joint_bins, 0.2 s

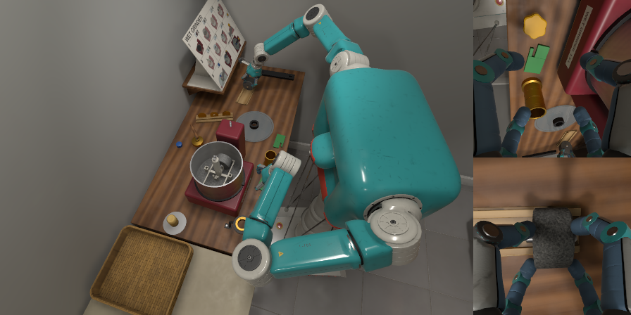R joints 24 88 -62 80 83 -35 161, 371 -674 897, 27 -17 -95, -88 -44 -17, 48, tips 0 -29 122, 33 0 123, 0 32 122, -31 0 123. L joints 72 28 -79 128 56 -86 -25, 296 13 1022, 22 -21 -95, 75 66 3, 73, tips 0 43 123, 43 0 123, 0 -43 123, -43 0 123. Torso joints 578. Base. Camera 343 433 1885, 7 -52 -85, -100 -5 -5

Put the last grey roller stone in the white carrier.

129 138 131 139 131 124 128 68 128 128 128 128 128 128 128 128 128 128 128 128 123 107 108 100 114 147 99 149 128 128 128 128 128 128 128 128 128 128 128 128 128 128 128 128
